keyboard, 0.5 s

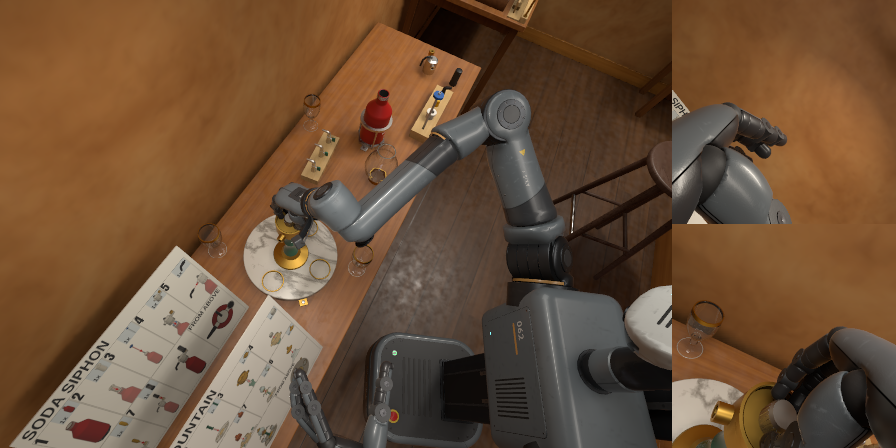R -32 759 377, 0 100 1, -72 -1 69, 28, tips 17 24 123, 26 69 125, 6 69 125, -13 41 63. L 63 516 25, -10 -7 99, 99 2 10, 96, tips 17 13 122, 29 -106 123, 6 -107 125, -18 -107 121. Base. Camera 1012, 9 90 44, 99 -10 0

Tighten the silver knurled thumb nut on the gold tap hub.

R> d2 w1 q51 ring 0 0 1
